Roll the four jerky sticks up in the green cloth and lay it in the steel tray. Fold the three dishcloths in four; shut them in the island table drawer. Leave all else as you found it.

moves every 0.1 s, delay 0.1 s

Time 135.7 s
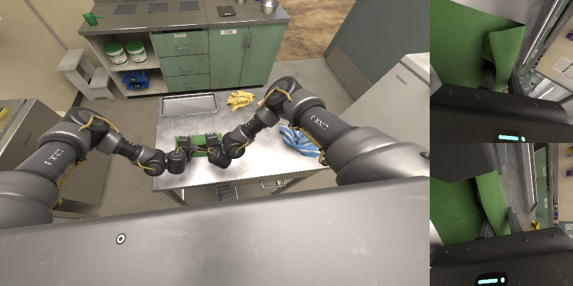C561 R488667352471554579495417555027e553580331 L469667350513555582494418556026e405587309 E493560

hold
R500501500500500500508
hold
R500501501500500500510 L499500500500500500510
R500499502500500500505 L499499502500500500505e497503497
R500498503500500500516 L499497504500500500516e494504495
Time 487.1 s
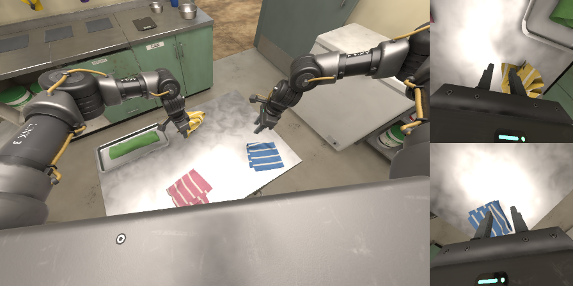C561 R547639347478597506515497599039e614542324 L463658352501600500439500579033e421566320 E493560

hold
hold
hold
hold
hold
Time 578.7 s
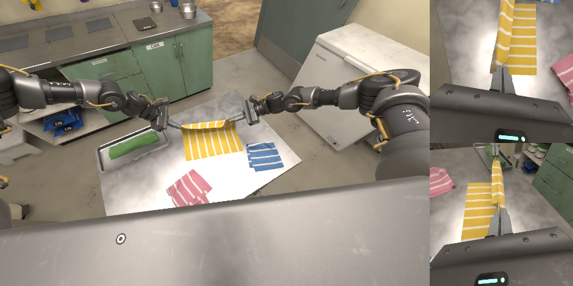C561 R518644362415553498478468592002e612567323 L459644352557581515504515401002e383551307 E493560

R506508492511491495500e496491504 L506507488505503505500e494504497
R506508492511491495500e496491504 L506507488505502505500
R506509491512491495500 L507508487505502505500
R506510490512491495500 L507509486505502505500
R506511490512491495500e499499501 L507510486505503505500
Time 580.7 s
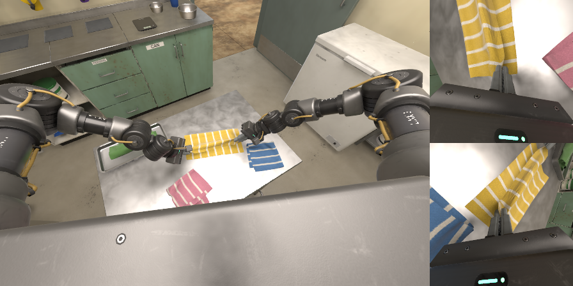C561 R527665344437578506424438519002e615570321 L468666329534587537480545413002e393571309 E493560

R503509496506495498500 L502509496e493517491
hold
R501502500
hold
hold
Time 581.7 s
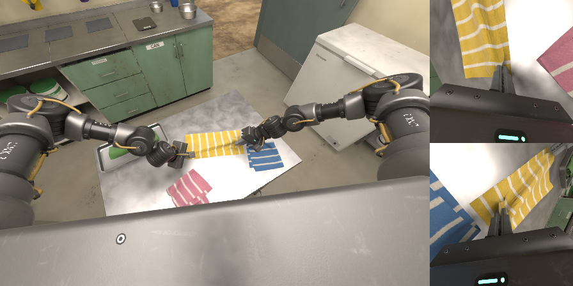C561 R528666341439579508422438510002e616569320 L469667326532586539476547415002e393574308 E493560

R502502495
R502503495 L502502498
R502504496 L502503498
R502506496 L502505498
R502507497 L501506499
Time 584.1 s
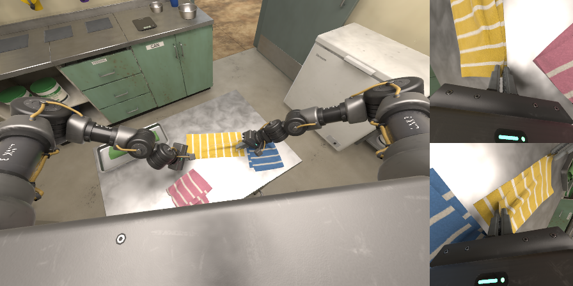C561 R529668337439579508422438510006e617571319 L470669325532586539476547415007e392576307 E493560

R501500500
R502499500500500500505 L500499499500500500512
R502498501 L500499499
R504497501 L499498498500500500503
R506495500 L499496497
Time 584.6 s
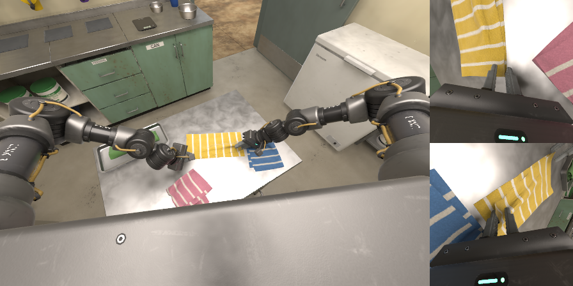C561 R529667337439579508422439510016e618570318 L469668325532586539476548415023e392575307 E493560

R509493499 L498494495500500501503
R512491499 L497492493
R513490500500500500504 L496490492
R513489500 L495489493
R511489499499502499506 L494490496498497499504
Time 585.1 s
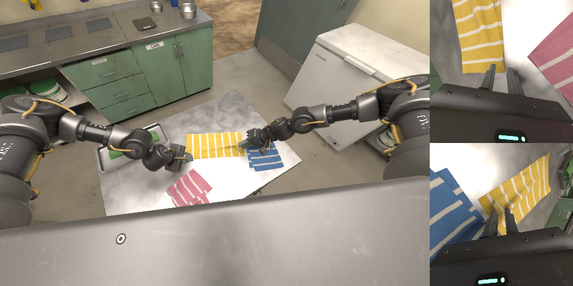C561 R534663337439579508422439510017e623566316 L467664322532586539476548415025e389572307 E493560

R510489500498507498500 L493490498495490498500
R508490500496511497500 L492490499493485498500
R508491501496512496500 L493490499492483498500
R508491500496512496503 L493490499492483498500
R508490500496512497500 L492490499492483497500
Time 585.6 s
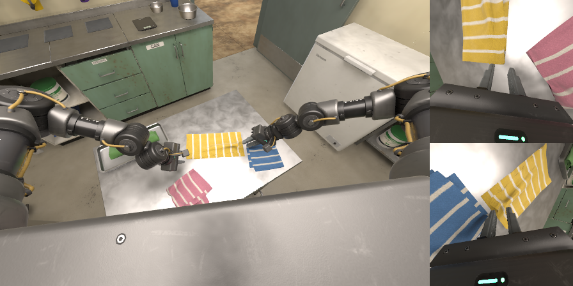C561 R538657336445582513421443525025e627562314 L463659320527589537496540408029e390566309 E493560

R508490500496512497500 L492489498492483497503
R507490500496512496500 L491490498492483498500e498482502
R507490500496512496504 L491489498492483498500e498480502
R507491500495512496500 L491489498492483498500
R507490500495512496500 L491489498491483498500
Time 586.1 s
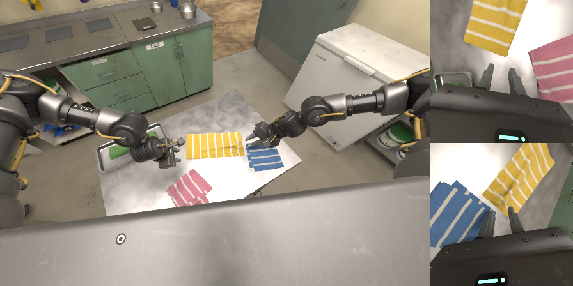C561 R542651336453587518426450545029e628557314 L458653319521592532525526407032e391557311 E493560

R507489499496512496500 L491488499492483498500
R507490500496512496504 L490488498492483497503
R506490500496512496500 L490488497492483497500
R505490499496512496500 L490488498492483498504
R506490499496512496500 L490488498492483498500
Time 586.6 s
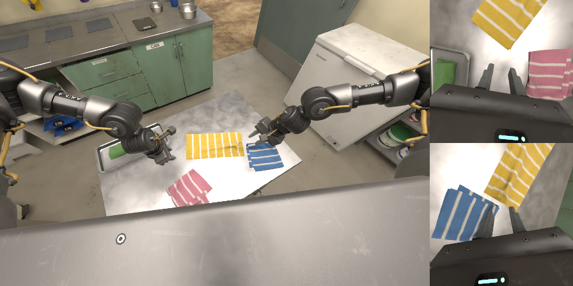C561 R544645336463591520434459563033e626551316 L452647318517596524553511416036e388549310 E493560

R506490499496512497503 L490487498492483498500
R506489500496512497500 L490487498492484497500
R505489499495513496500 L489487498492484497500
R504489499495512496500 L488487497492483498503
R503489499496512496504 L488486497492483498500e483483487
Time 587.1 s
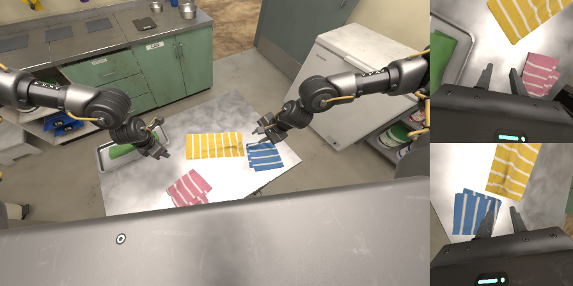C561 R546639335473594520448468579036e621544320 L446640317516598515576498435040e383542306 E493560

R503489499496512496500 L489486498492483498500e482485486
R503491499497510497500 L491488498494487498500e483490486
R503496499498505498500 L496495499497493499500
R502500500
hold
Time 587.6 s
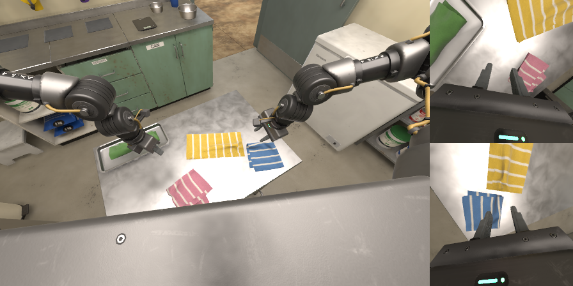C561 R548635335481596519459475588040e617539322 L442635316517598509588490453039e379537303 E493560

hold
hold
R501501500 L501500500
R500501500
R500501499
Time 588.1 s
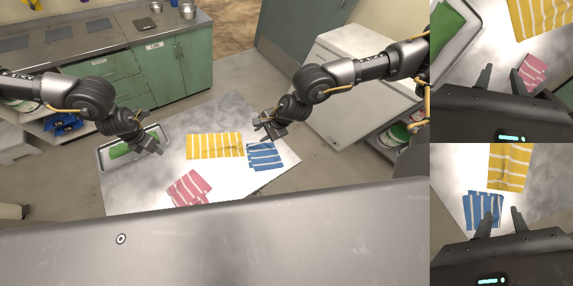C561 R547635335481596519459475588040e616539323 L442635316516598509587490453039e379537303 E493560

R500501500
hold
hold
hold
L515505506499497501505
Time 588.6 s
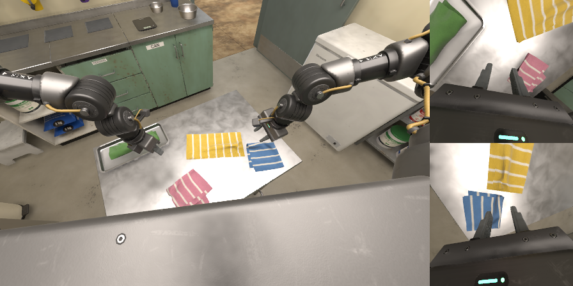C561 R547635334481596519459475588040e616539323 L442635316516598509587490453039e379537303 E493560

L528510513498494502509
L535513517497492502500
L536513518498491502504
L535513516498491502500
L533513514498492502505
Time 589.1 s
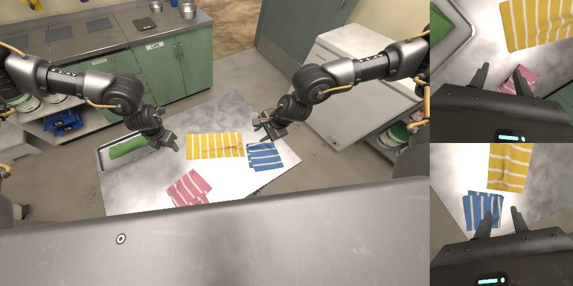C561 R547635334481596519459475588040e616539322 L457641323512599507593491465053e397542314 E493560

L532514514498492502500e534509514
L530514515498491502504
L530515515498491502500
L530515515498492501504
L531515514499492501500
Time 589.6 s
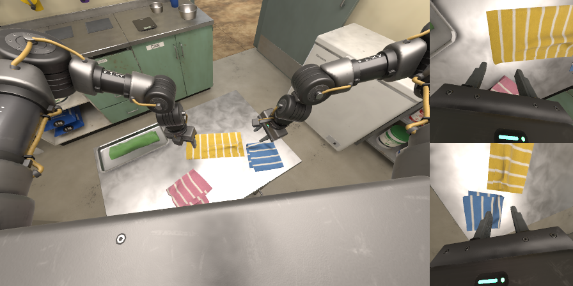C561 R547635334481596519459475588040e616539323 L472648330508600504598493480066e417548321 E493560

L530516513499492502500
L531516514499492502500
L532517515498492502504
L532518515498493502500
L532520515498493502500
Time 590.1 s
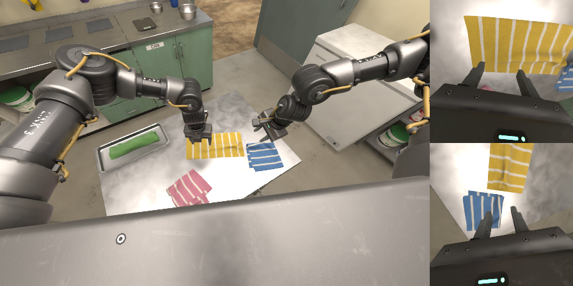C561 R547635334481596519459475588040e616539323 L488656338504600502600496494070e436556322 E493560

L530520514499493502500
L526519513499493503504
L521518509499493503500
L515516507499493502500
L509515504500495501500
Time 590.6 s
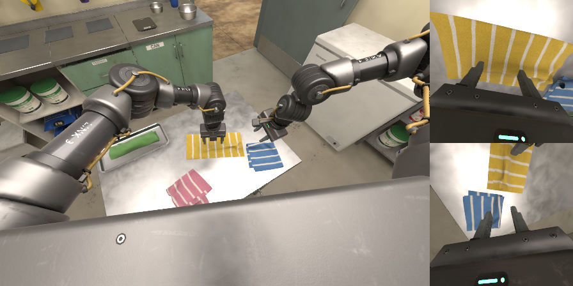C561 R547635334481596519459475588040e616539323 L499665343500600499600500506074e454565319 E493560

L504514502
L502512501
L502511501
L502511501
L502509501
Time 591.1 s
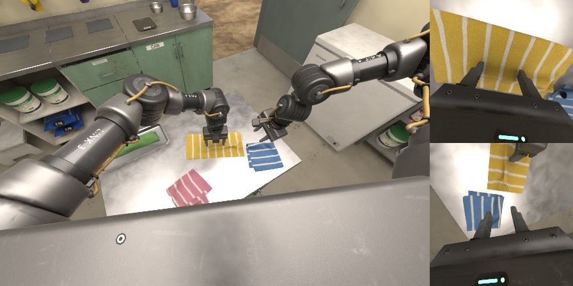C561 R547635334481596519459475588040e616539323 L501671343500600500600500508074e458569318 E493560

L502506501
hold
hold
hold
hold
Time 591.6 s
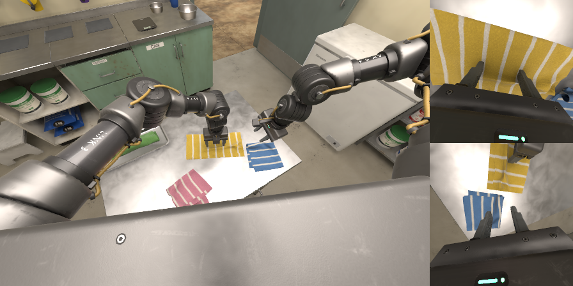C561 R547635334481596519459475588040e616539323 L501672343500600500600500508074e458570317 E493560

hold
hold
L500502501
hold
hold
L501501501
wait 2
L501502501
L501503501
L501504501
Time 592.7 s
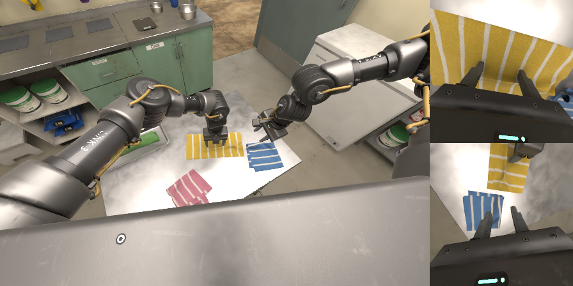C561 R547635334481596519459475588040e616539323 L501673343500600500600500508074e458571317 E493560

L501505501
L501505501500500500492
hold
hold
L501504501
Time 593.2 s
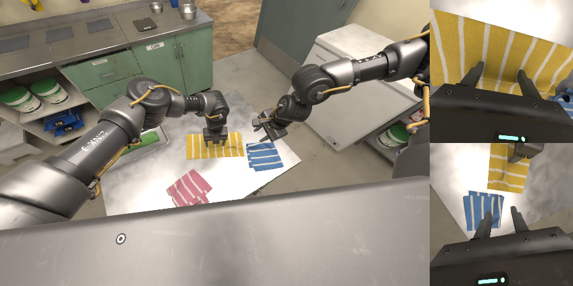C561 R547635335481596519459475588040e616539323 L501673344500600500600500508066e458571318 E493560

hold
hold
L501505501499500500492
hold
L501504501
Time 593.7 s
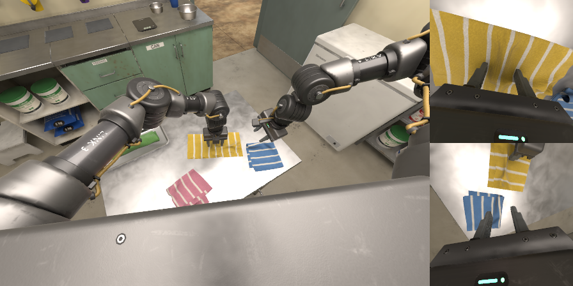C561 R547635335481596519459475588040e616539323 L501673344500600499600500508058e458571317 E493560

hold
hold
L501505501
hold
hold
L501504501
hold
hold
L500505501
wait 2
L501504501
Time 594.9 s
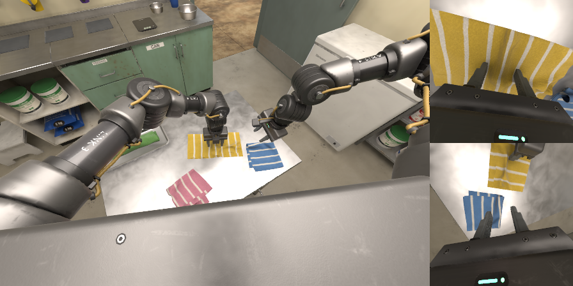C561 R547635335481596519459475588040e616539323 L501673344500600499600500508058e458571318 E493560

hold
L501505501
hold
hold
hold
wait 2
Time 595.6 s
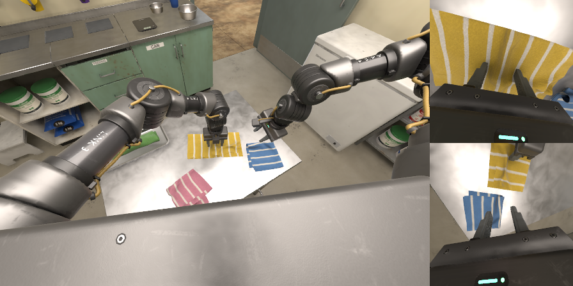C561 R547635335481596519459475588040e616539323 L501673344500600499600500508058e458571317 E493560

L501504501
hold
hold
L501505501
hold
hold
L501504501
hold
L501505501
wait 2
L501504501
hold
L501505501
hold
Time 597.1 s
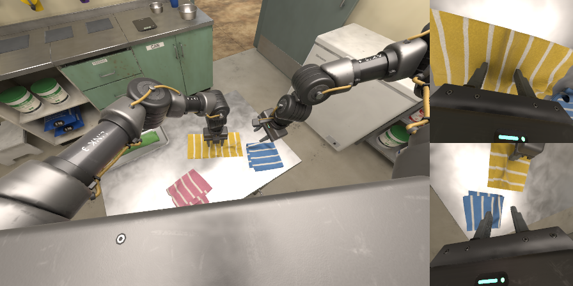C561 R547635335481596519459475588040e616539323 L501673344500600499600500508058e459571317 E493560

hold
L501504501
hold
L500505501
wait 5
L500504501
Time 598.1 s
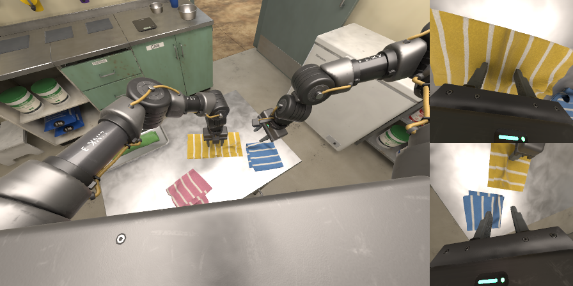C561 R547635335481596519459475588040e615539323 L500673344500600500600500508058e458571318 E493560

hold
L500505501
hold
L500505501500500500490
hold
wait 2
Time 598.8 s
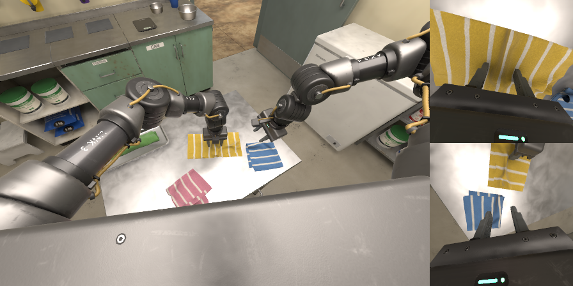C561 R546635335481596519459475588040e615539324 L500673344500600500600500508048e457571318 E493560

hold
hold
L501505501499500500493
hold
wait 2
L501505501500500501491
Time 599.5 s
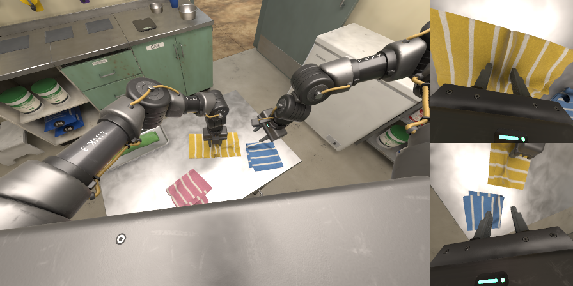C561 R547635335481596519459475588040e615539323 L500673344500600499600500507041e458571318 E493560

hold
hold
hold
L501505501500500500492
hold
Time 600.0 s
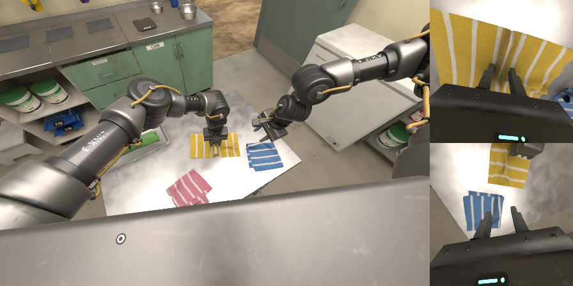C561 R547635335481596519459475588040e616539323 L501673344500600500600500507025e459571317 E493560

L500504501
hold
L500505501500499500492
hold
hold
L501505501499500500497
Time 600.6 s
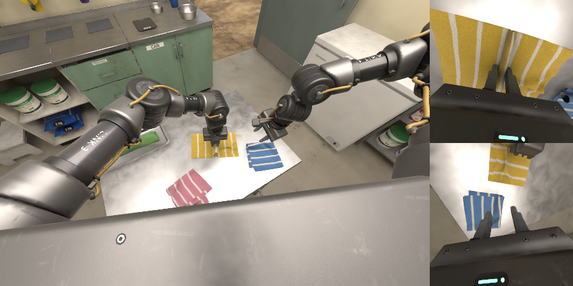C561 R547635335481596519459475588040e615539323 L500673344500600500600500508017e458571318 E493560

L500505502499500500492
hold
hold
hold
L500505502500500501495
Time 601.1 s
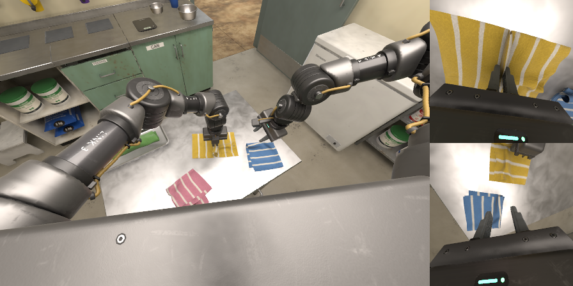C561 R546635335481596519459475588040e615539324 L500673344500600500600500508008e457571318 E493560

hold
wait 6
L501504502
hold
L501505502
hold
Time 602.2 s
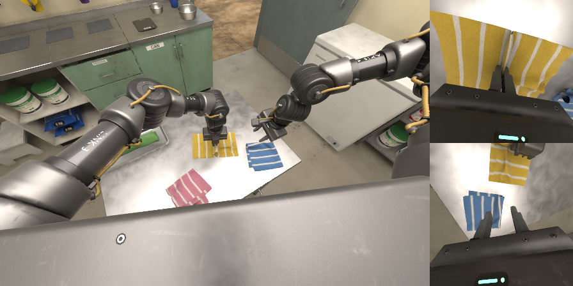C561 R546635335481596519459475588040e615539324 L500673344500600500600500508004e458571318 E493560

hold
L501496502
L501487502
L501480502500500499500
L500479501
R501501500 L500479501
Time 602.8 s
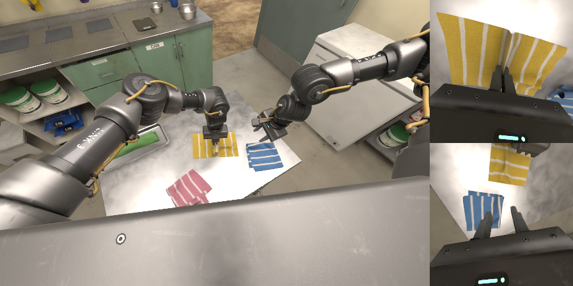C561 R547635334481596519459475588040e615539323 L500667344500600500600500508004e455566319 E493560

L502480500
L502480500
L502480501
L501480501
L500480501
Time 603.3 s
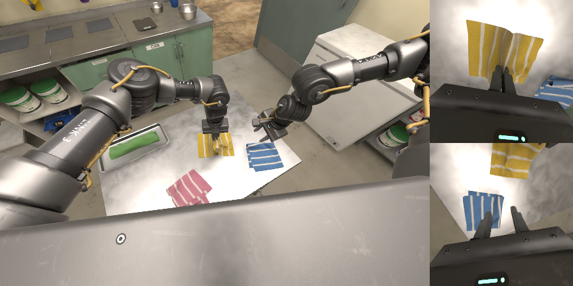C561 R547635334481596519459475588040e616539323 L500656344501600500600499508004e453558321 E493560

L500481500
L500482500
L500484500
L500485500
L498486499500499500500
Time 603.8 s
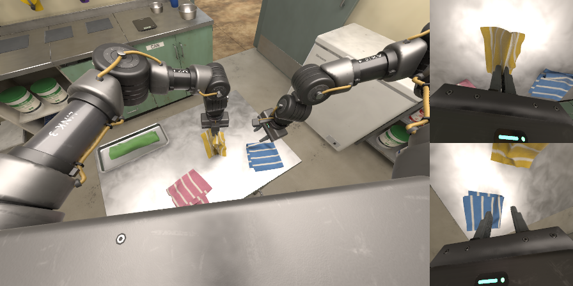C561 R547635334481596519459475588040e616539323 L500646344501600500600499508004e451552322 E493560

L496487498
L492488497500499500500
L488489495
L483490492e474484502
L480490491500499500500e472479501
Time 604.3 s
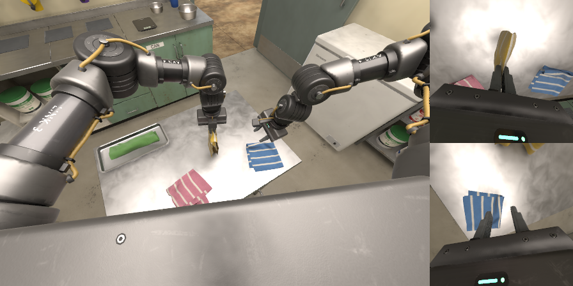C561 R547636334481596519459475588040e616539323 L496640342501600500600499509004e443546323 E493560

L477491490
L475493488499499501500
L474492488499499501500
L474494488
L483497492500499500500
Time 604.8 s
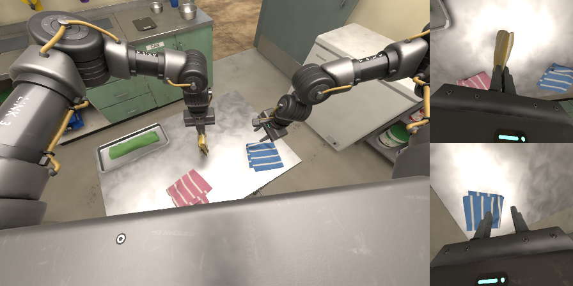C561 R547635334481596519459475588040e616539323 L483635336500600500599500511004e430540322 E493560

hold
hold
L502501501
hold
hold
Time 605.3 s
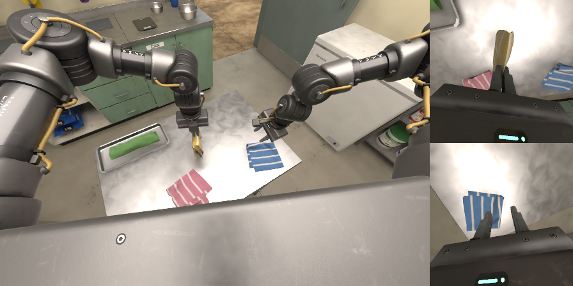C561 R547635334481596519459475588040e616539323 L480634335500600500599500512004e428540322 E493560

hold
hold
hold
hold
hold
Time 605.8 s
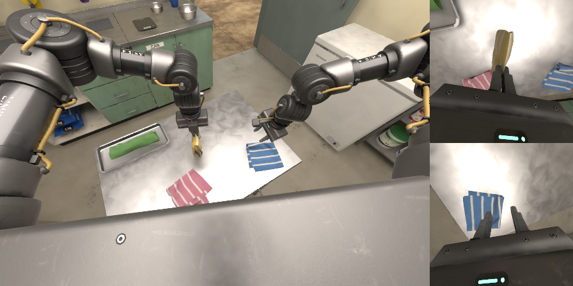C561 R547635334481596519459475588040e616539323 L480634335500600500599500512004e428540322 E493560

hold
hold
hold
hold
hold
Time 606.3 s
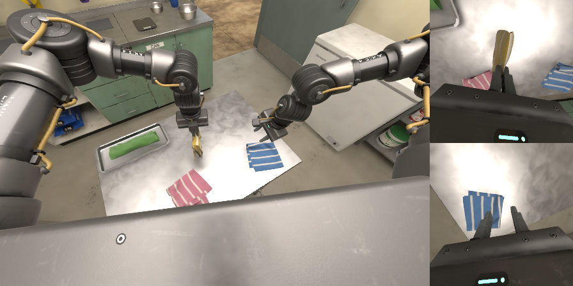C561 R547635334481596519459475588040e616539323 L480634335500600500599500512004e428540322 E493560

hold
hold
hold
hold
hold
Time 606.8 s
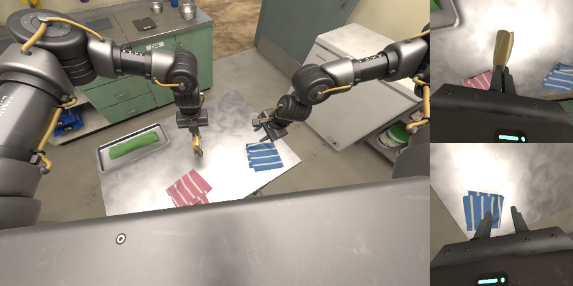C561 R547635334481596519459475588040e616539323 L480634335500600500599500511004e428540322 E493560

hold
hold
hold
hold
hold
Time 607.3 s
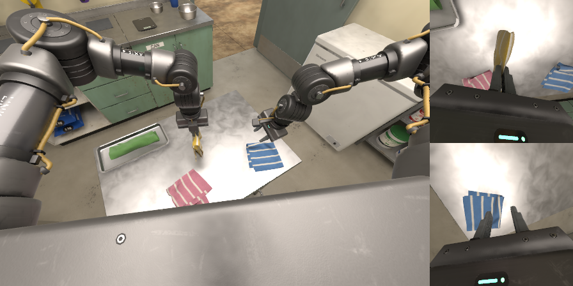C561 R547635334481596519459475588040e616539323 L480634335500600500599500512004e428540322 E493560

hold
B500501505
B499501514
B497501524
B496500533
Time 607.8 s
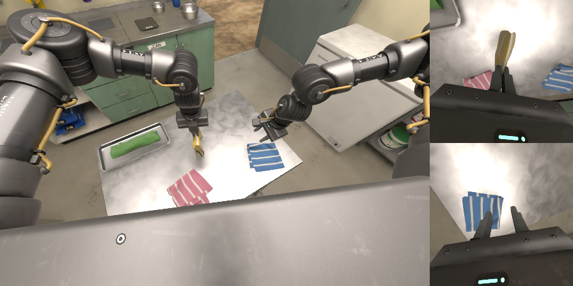C561 R547635334481596519459475588040e616539324 L480634335500600500599500511004e427540321 E493560

L501502501 B495500543
R502503503 B494500551
L503503503 B492500557
B491500563
B490500571
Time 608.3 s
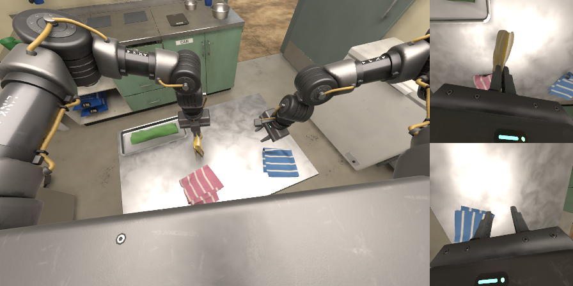C561 R551635334482597519459475588040e621540323 L483635334501600500599499511004e432540320 E493560

L503499498500499500500 B489500576
R500501500 B489500580
B490500585
B490500585
B490500585
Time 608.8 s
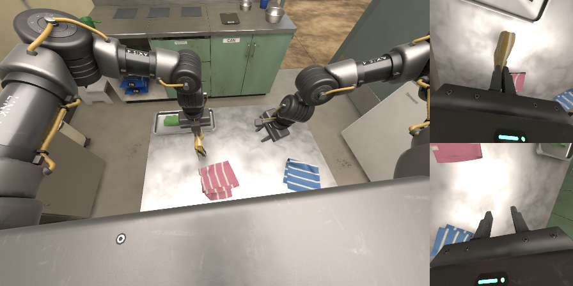C561 R550635335481596519459475588040e619540325 L483634335501600500599499512004e430540320 E493560

L501501501 B490500585
B490500584
B490500581
B490500578
B491501572
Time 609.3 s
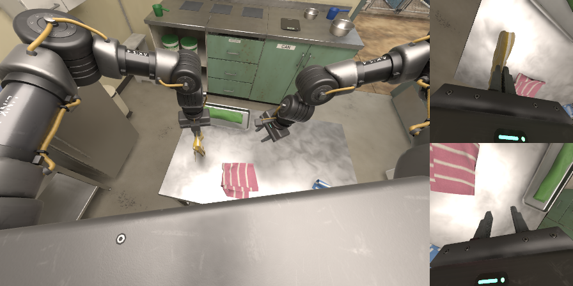C561 R550635335481596519459475588040e619540324 L483634335501600500599499512004e431540321 E493560

L502502501 B492501566
B493501559
B494501551
R503502500 B495501542
B496501533
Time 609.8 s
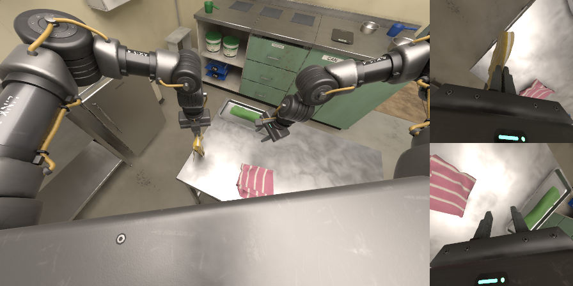C561 R550635335482596519459475588040e621540323 L483634335501600500599499512004e433541322 E493560

L503501502 B496501524
B497501513
R500500500 L499500501500501500500 B497501503
B491501498
L496501500500500500500 B479501497
